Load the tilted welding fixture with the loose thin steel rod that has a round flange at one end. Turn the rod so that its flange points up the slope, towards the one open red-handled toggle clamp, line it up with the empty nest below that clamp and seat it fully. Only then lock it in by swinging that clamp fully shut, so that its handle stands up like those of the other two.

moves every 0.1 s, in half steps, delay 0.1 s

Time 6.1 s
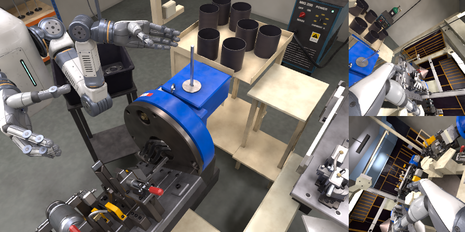C549 R443589330600492495497518402096t515488623i521606624m504606625r487607622l472604602e365633319 L488597405580500441444469424096t515512623i521394624m504394625r487393622l472396602e428658407

hold
Lt507496501i500497499m500499500
Lt537473501i501491496m500491499r500496499
Lt557443487i503475486m500478495r498487495l497496497
Lt549419467i505470479m500461483r496472485l494491493
Lt510414453i505473478m500465479r496470480l490484486
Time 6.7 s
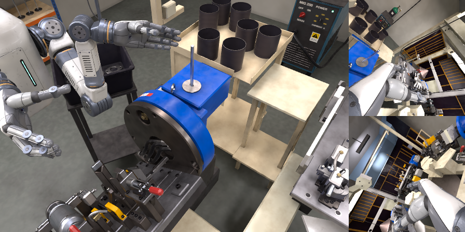C549 R443589330600492495497518402096t515488623i521606624m504606625r487607622l472604602e365633319 L488597405580500441444469424081t565474619i523378616m504377622r486384618l471394602e428658407

Lt486440464l491484485
Lt480469481i501495495m501492492l494492492
Lt490490494i500499499m501498498
Lt496498499i498517509m500511509r500504503
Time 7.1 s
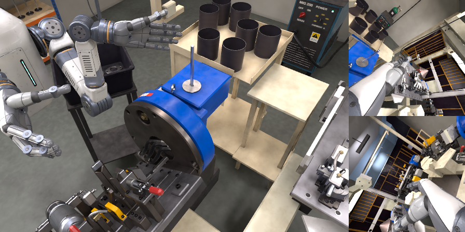C549 R443589330600492495497518402096t515488623i521606624m504606625r487607622l472604602e365633319 L488597405580500441444469424030t561400576i526361603m504348603r483358600l461381590e428658407

Lt502502502i497541510m500537517r501523513l501509505
Lt504505504i497551501m500556510r503543512l504528509
Li499537492m500551497r503550504l506542502
Lt503503501m500529492r502537495l505535495
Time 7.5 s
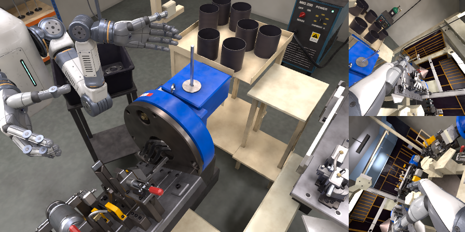C549 R443589330600492495497518402096t515488623i521606624m504606625r487607622l472604602e365633319 L488597405580500441444469424000t562402579i523410611m505396618r485393614l464402600e428658407

Lt502502501m500511496r501518494
Li500502499m500504499
Li499504498m500506498r500507496l501506496
L503500503i499513492m500515491r501516490l502513491
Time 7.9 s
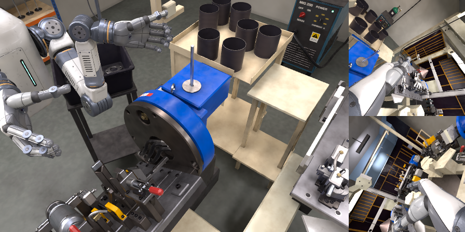C549 R443589330600492495497518402096t515488623i521606624m504606625r487607622l472604602e365633319 L488597405580500441444469424000t565404580i523419605m505415612r487419608l468429593e428658407

L510500507i499513493e513500512
L526498518i500512492m500513491r501512491l501510493e532502533
L543500532501502498500i500502498m500503498r500502498l500502498e547504554
L559506547503504497500t499499499i500502498m500503498r500502498l500502498e552512583
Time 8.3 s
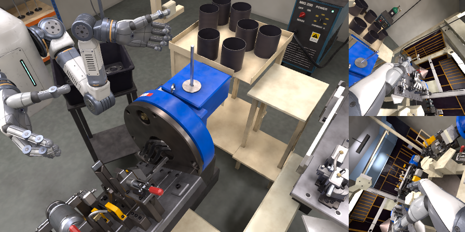C549 R443589330600492495497518402096t515488623i521606624m504606625r487607622l472604602e364633319 L492597408580500440443469424000t565404580i522435596m505432601r488437596l470443583e434658414

L569512562504506495500t498499499i500503498m500503497r500503498l500502498e548520606
L570520573504506493500t497499499i500503497r500503497l500502498e529528607
L564530578507506492500t496498500i500503497m500503497r500503497l500502498e504532585
L560538579507508492500t502501501i500501499m500501499e486536569
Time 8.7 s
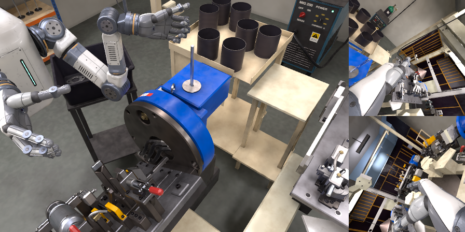C549 R443589330600492495497518402096t515488623i521606624m504606625r487607622l472604602e364633319 L507600422578498437439473425000t562403579i522437593m505436598r488440594l470445581e441664435

L551546580507508492500e477534564
L546554583505506491500e469536562
L540558581505506491500
L533562579506506493500
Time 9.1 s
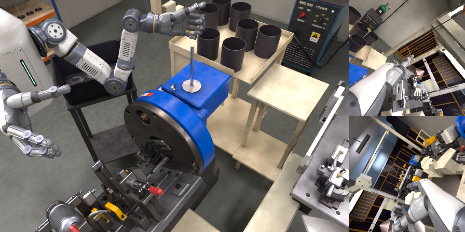C549 R443589330600492495497518402096t515488623i521606624m504606625r487607622l472604602e364633319 L518611440573495432433481429000t564404580i522438593m505436597r488441592l470446580e435671449

L528570580506508493500
L521574575505508491500
L516578574505508491500
L510580566507508492500
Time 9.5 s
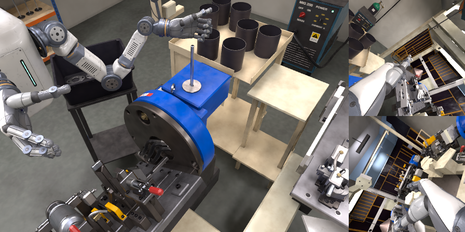C549 R443589330600492495497518402096t515488623i521606624m504606625r487607622l472604602e364633319 L524626456569494427427488432000t564404580i522438593m505436597r488441592l470446580e425676461

L502586561507508492500
L493590550505510489500
L484596541507512490500e452510527
L475586520505508491500e461514499
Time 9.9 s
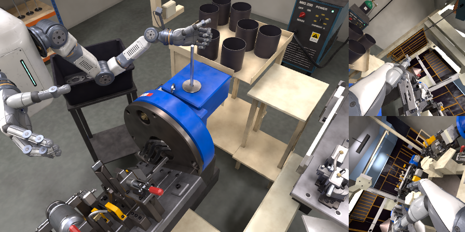C549 R443589330600492495497518402096t515488623i521606624m504606625r487607622l472604602e364633319 L523645469563493422422497437000t564404580i522438593m505436597r488441592l470446580e414678471

L470572497504506493500
L475546484
L484526485
L493510489
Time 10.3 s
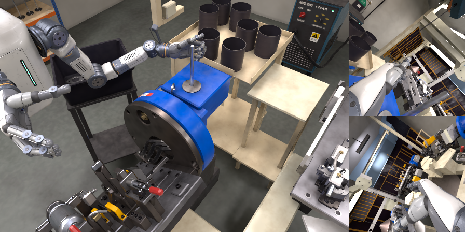C549 R443589330600492495497518402096t515488623i521606624m504606625r487607622l472604602e365633319 L518659469560492420420502440000t564404580i522438593m505436597r488441592l470446580e408681467

hold
hold
L499498498
L502498488499500498500
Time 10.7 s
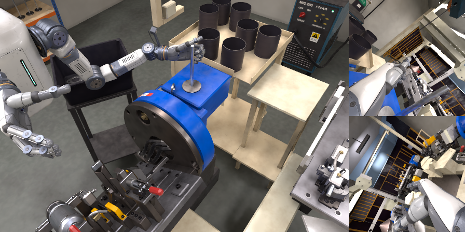C549 R443589330600492495497518402096t515488623i521606624m504606625r487607622l472604602e365633319 L517660468560492420420502440000t564404580i522438593m505436597r488441592l470446580e408682467

L504496474
L504492457494500492500
L505488447489500486500
L505488447488500484500
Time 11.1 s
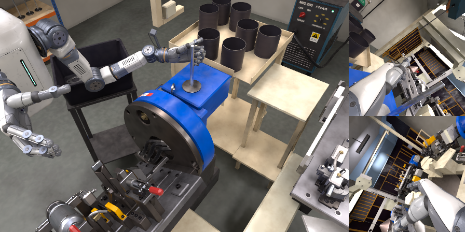C549 R443589330600492495497518402096t515488623i521606624m504606625r487607622l472604602e365633319 L518658461559487421420504440000t564404580i522438593m505436597r488441592l470446580e408683460

L504488453489500486500
L501492461493500489500
L502494467495500494500
L502496473
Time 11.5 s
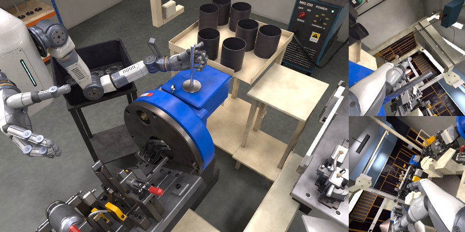C549 R443589330600492495497518402096t515488623i521606624m504606625r487607622l472604602e365633319 L518656451558476422421507439000t564404580i522438593m505436597r488441592l470446580e409684452

L501496477498500499500
L497498482
L496498484i500507490m500508489r500507489l501505491
L496500484
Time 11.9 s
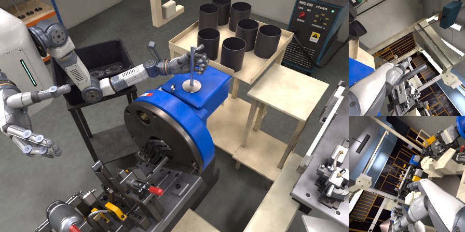C549 R443589330600492495497518402096t515488623i521606624m504606625r487607622l472604602e365633319 L518655446558475422421507439000t564404580i523438592m505437597r488441592l470446579e408684449

L494500484i500506490m500507489r500506489l501504491
L491500487i500506489m500507488r500506489l500504491
L491500489i500506489m500506488r500506488l500504491
L493500494i500505489m500506487r500505488l500504491
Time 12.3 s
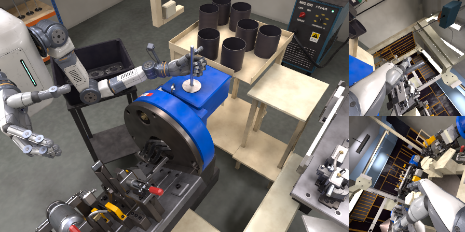C549 R443589330600492495497518402096t515488623i521606624m504606625r487607622l472604602e365633319 L517655443558475422421507439000t564404580i523448577m505448580r488451575l471453566e406685448

Li499500500m500500501r500500501l500500501
Li500500499m500499500r500499500l500500501
Lm500500499r500500499l500499500
Lm500500498r500500499l500500499
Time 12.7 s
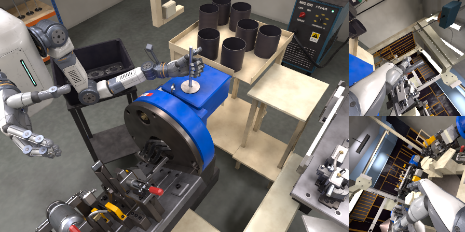C549 R443589330600492495497518402096t515488623i521606624m504606625r487607622l472604602e365633319 L516655443558475422421506439000t564404579i522450575m505450575r488453570l471455563e406685447

Li500500497m500500498r500500498
Lm500500498l500500499
Li500501497m500500497r500500497
Li500501497m500500497r500500497
Lm500500497l500500499
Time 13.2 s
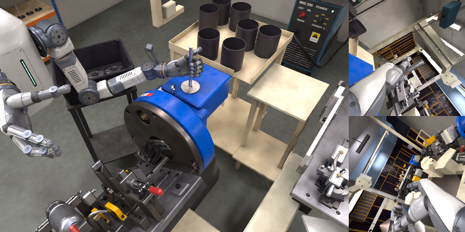C549 R443589330600492495497518402096t515488623i521606624m504606625r487607622l472604602e365633319 L516655443558475422421506439000t564404579i522451574m505450571r488453567l471455562e406685447

Li500501497m500500497r500500497
Lm500500497l500500499
Li500501497m500500497l500500499
L502500501i500501497m500500497r500500497l500500499
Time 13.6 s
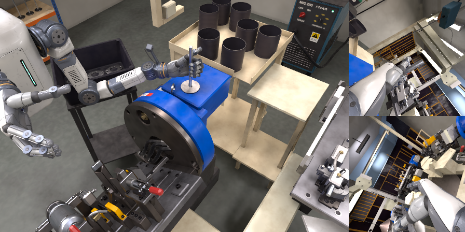C549 R443589330600492495497518402096t515488623i521606624m504606625r487607622l472604602e365633319 L516655443558474422421506439000t564403579i522452573m505451569r488453564l471455561e406685447

Lm500500497l500500499
L501500502i500501497m500500497l500500499
L501500502i500500497m500500497r500500497l500500499
Li500500497m500500497l500500499
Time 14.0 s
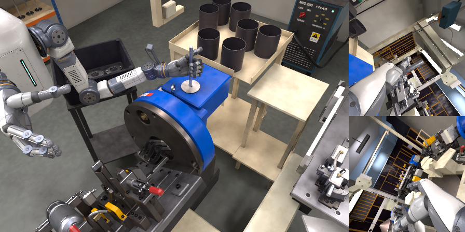C549 R443589330600492495497518402096t515488623i521606624m504606625r487607622l472604602e365633319 L517655443558474422421506439000t564403579i522453571m505452568r488454563l471455559e407684447

L502500501i500500497m500500497l500500499
Lm500500497l500500499
L501500502i500500497m500500497r500500497
Lm500500497l500500499
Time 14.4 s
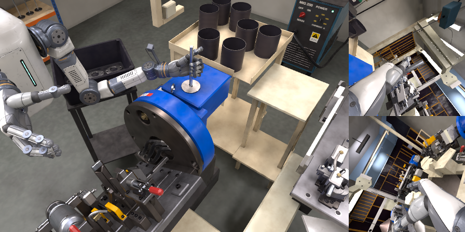C549 R443589330600492495497518402096t515488623i521606624m504606625r487607622l472604602e365633319 L517654443558474422421506439000t564403579i522454570m505453567r488455562l471455558e407684447

Li500500497
Lm500500497l500500499
Li500500497r500500497
L500502500m500500496l500500499
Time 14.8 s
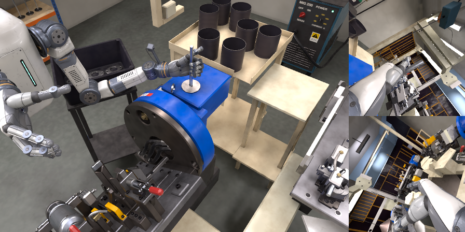C549 R443589330600492495497518402096t515488623i521606624m504606625r487607622l472604602e365633319 L518654443558474422421506439000t564403579i522454570m505453566r488455561l471455558e407684447

hold
Li501500497
L500500500l500500499
L498490501e497500518
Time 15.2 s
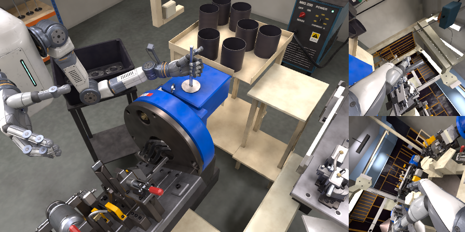C549 R443589330600492495497518402096t515488623i521606624m504606625r487607622l472604602e365633319 L518654443558475422421506439000t564403579i523455569m505454566r488456560l471456557e407684447

L495476503i500500497e493500536
L493460502i500500497m500499496r500499497l500500499e494500548
L491454502e496498549
L491458502i500500497e500496535
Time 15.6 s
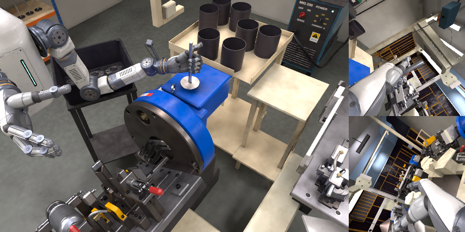C549 R443589330600492495497518402096t515488623i521606624m504606625r487607622l472604602e364633319 L516648444558475422421506439000t563403579i522455568m505454565r488456560l471456556e406684456

L496470501m500499496r500499497l500500499e502496521
L498484499i500500497
L498494499504500501500
Li500500497m500499496l500500499
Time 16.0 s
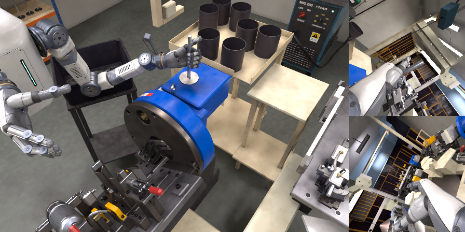C549 R443589330600492495497518402096t515488623i521606624m504606625r487607622l472604602e365633319 L516644444558475422421507439000t563403579i522456568m505455565r488457559l471457556e406684459

hold
L500498500i500500497
L501490496502500499500m500499496l500500499
L500482492507500498500i500500496e506498508
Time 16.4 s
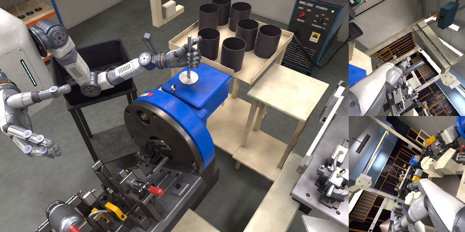C549 R443589330600492495497518402096t515488623i521606624m504606625r487607622l472604602e365633319 L516643443558476422421507439000t563403579i522456567m505455564r488457559l471457555e406684458

L500474485515498492500e508494523
L498472479522496488500r499499497e507494525
L497474476530496484500l500500499e508494523
L495476475533498481500e508492528
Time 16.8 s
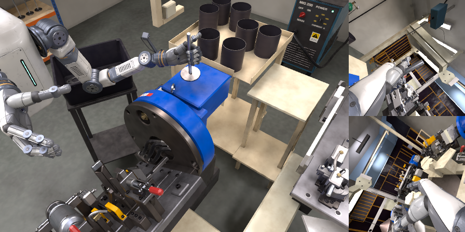C549 R443589330600492495497518402096t515488623i521606624m504606625r487607622l472604602e365633319 L516638439558482420424523440000t563402579i522457566m505456564r488457559l471458555e408682463

L491478474533498481500i500500496r500499497
L489480474534500483500m500499496l500499499
L487484473534500483500
L485486473535500481500i501500497
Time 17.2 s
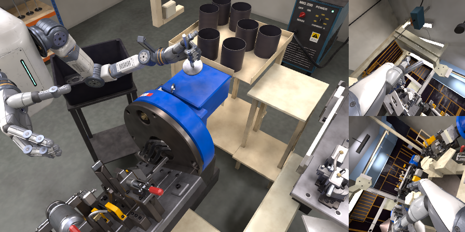C549 R443589330600492495497518402096t515488623i521606624m504606625r487607622l472604602e365633319 L514634434557493418429545446000t563402579i522458564m505456564r488458558l471458555e409681469

L481490471533502481500i501500497
L480492471535504481500i500500497
L478494470537504482500i500499497
L477496472534504483500i500499497
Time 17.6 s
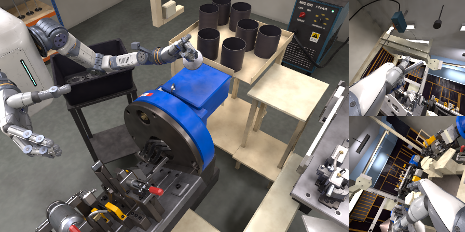C549 R443589330600492495497518402096t515488623i521606624m504606625r487607622l472604602e364633319 L509633427556507417437569463000t563402579i522459561m505456564r488458558l472458555e411674483

L476498470534506483500i500499497
L474502469534506483500i500499497
L471504470534508483500
L469506470536508484500
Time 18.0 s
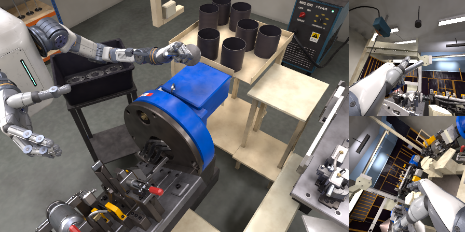C549 R443589330600492495497518402096t515488623i521606624m504606625r487607622l472604602e364633319 L504634421555518418445581481000t563402579i522459558m505456564r488458558l472458555e412668490

L467508469536510484500
L467512469536510484500i500498499
L466514469536512484500
L465516471534512483500
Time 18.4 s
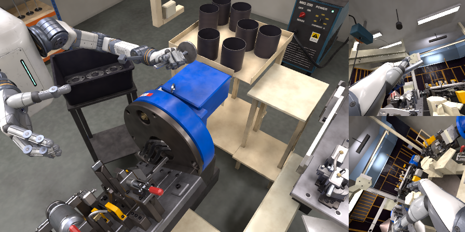C549 R443589330600492495497518402096t515488623i521606624m504606625r487607622l472604602e364633319 L496638413552534422457590510000t563402579i522459558m505456564r488458558l472458555e414657500

L463518470534512485500
L461522471536512486500
L461524471536514486500
L459526471536516486500
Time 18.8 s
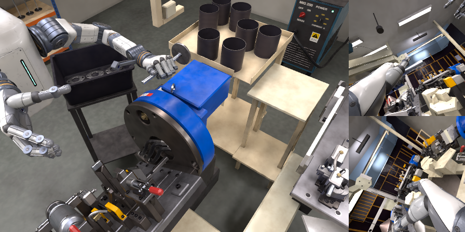C549 R443589330600492495497518402096t515488623i521606624m504606625r487607622l472604602e365633319 L488643407550547427469588536000t563402579i522459558m505456564r488458558l472458555e416650504

L458528473533516487500
L456530472535516488500
L456534472535516488500
L456536474533518487500
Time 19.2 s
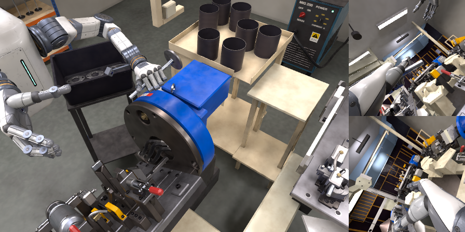C549 R443589330600492495497518402096t515488623i521606624m504606625r487607622l472604602e365633319 L479651401547559434483579559000t563402579i522459558m505456564r488458558l472458555e420643505

L453540475533520489500
L451544475534520489500
L451544475533520489500
L451546475532520491500
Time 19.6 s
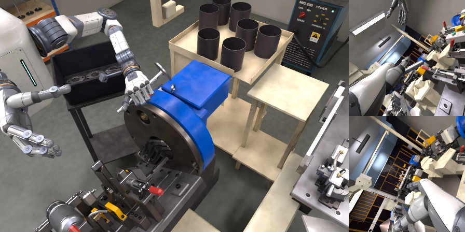C549 R443589330600492495497518402096t515488623i521606624m504606625r487607622l472604602e365633319 L468662395543570443499564577000t563402579i522459558m505456564r488458558l472458555e425638505

L451550477532522491500e532492484
L452552479530522490500e533494481
L449554481530522492500
L449554483530524492500
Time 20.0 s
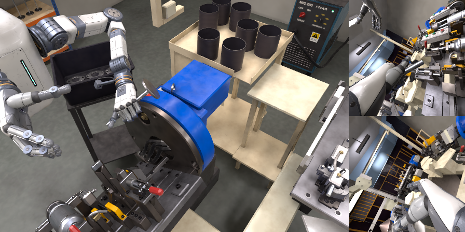C549 R443589330600492495497518402096t515488623i521606624m504606625r487607622l472604602e365633319 L457674391540579454516544588000t563402579i522459558m505456564r488458558l472458555e432637500

L448560484529524494500
L450562485529524494500
L448566486529526494500
L448566486528526496500
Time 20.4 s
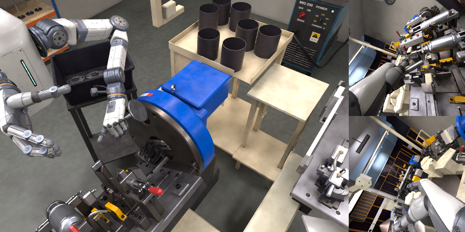C549 R443589330600492495497518402096t515488623i521606624m504606625r487607622l472604602e365633319 L448687388537586464532525591000t563402579i522459558m505456564r488458558l472458555e436643495

L447568488526526497500
L447572490526526495500
L448576493526528495500
L448578493524528497500
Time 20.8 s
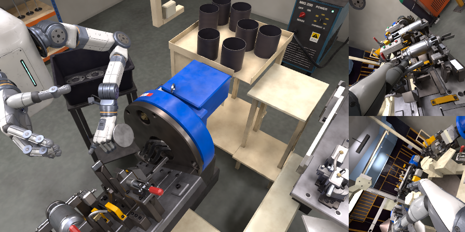C549 R443589330600492495497518402096t515488623i521606624m504606625r487607622l472604602e365633319 L436704386533591476550505586000t563402579i522459558m505456564r488458558l472458555e436655485

L449580495521524500500
L453576496517520499500
L465556498511512499500
L475538499504506499500
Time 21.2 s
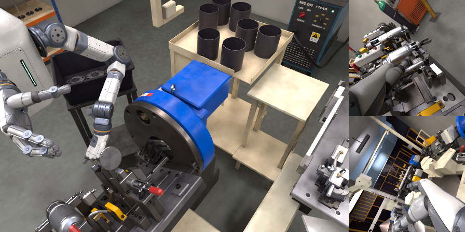C549 R443589330600492495497518402096t515488623i521606624m504606625r487607622l472604602e365633319 L425723385531594485565491575000t563403579i522458557m505456564r488458558l472458555e434666474

L487524502i500498499
L494514500501500502500
L496504499
L496502501i500498499
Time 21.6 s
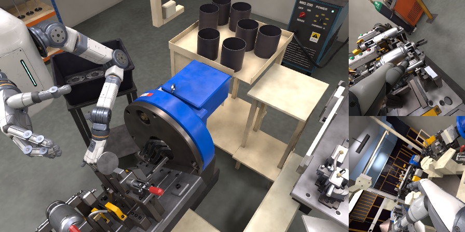C549 R443589330600492495497518402096t515488623i521606624m504606625r487607622l472604602e365633319 L423727385530594486566490575000t564403579i522457557m505456564r488458558l472458555e432667473

L498500501498500499500
L498498499496500499500
hold
L500496500
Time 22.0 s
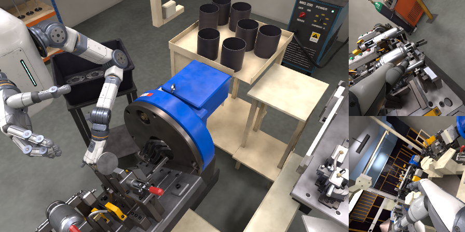C549 R443589330600492495497518402096t515488623i521606624m504606625r487607622l472604602e365633319 L423728385530594485566491575000t564403579i522457556m505456564r488458558l472458555e432667474

hold
hold
L508506494
L518518489499500498500
L521526485
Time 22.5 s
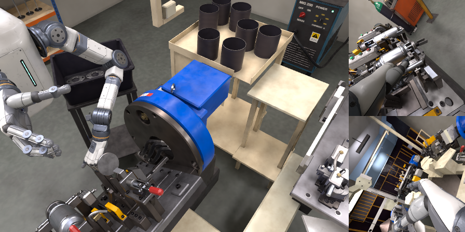C549 R443589330600492495497518402096t515488623i521606624m504606625r487607622l472604602e365633319 L424729384530594485565491575000t564403579i522457556m505456564r488458558l472458555e432668473

L521526485497502497500
L521528485
L519526485
L514524488
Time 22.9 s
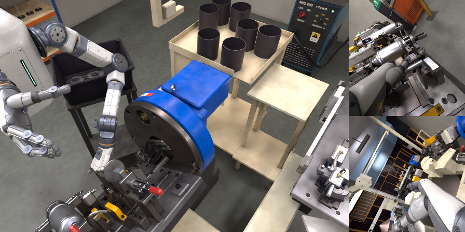C549 R443589330600492495497518402096t515488623i521606624m504606625r487607622l472604602e365633319 L430736381531594484566490575000t564403579i522457556m505456564r488458558l472458555e432669468

L511520493
L508516494
L506514495
L503514497
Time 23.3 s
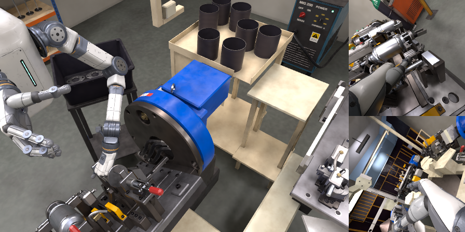C549 R443589330600492495497518402096t515488623i521606624m504606625r487607622l472604602e365633319 L432741379531594484566490575000t564403579i522457556m505456564r488458558l472458555e432671466

L501514498
L497512503
L494512507m500498496
hold
